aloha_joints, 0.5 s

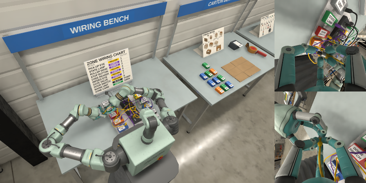R joints 66 27 -61 109 -110 75 -39, 452 66 176, -4 78 -62, 0 -62 -78, 9, tips 0 -12 147, 10 6 147, -11 7 146. L joints 83 50 -84 114 -92 67 11, 450 88 150, 0 -65 -76, 87 -38 32, 29, tips 0 23 132, 20 -11 132, -20 -11 132. Torso joints 373. Base. Camera -242 334 1332, 49 -40 -77, -54 -84 9
[1.456, 0.871, -1.462, 1.998, -1.612, 1.168, 0.188, 0.20, 0.000, 0.023, 0.132, 0.020, -0.011, 0.132, -0.020, -0.011, 0.132, 1.157, 0.474, -1.061, 1.908, -1.918, 1.313, -0.683, 0.06, 0.000, -0.012, 0.147, 0.010, 0.006, 0.147, -0.011, 0.007, 0.146, 0.373, 0.000, 0.000, 0.000]

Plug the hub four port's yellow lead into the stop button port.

[1.517, 0.897, -1.475, 2.001, -1.618, 1.249, 0.161, 0.21, 0.000, 0.023, 0.133, 0.020, -0.011, 0.133, -0.020, -0.011, 0.132, 1.167, 0.495, -1.051, 1.915, -1.901, 1.328, -0.682, 0.00, 0.000, 0.001, 0.140, -0.007, -0.004, 0.137, 0.004, -0.003, 0.137, 0.373, 0.000, 0.000, 0.000]
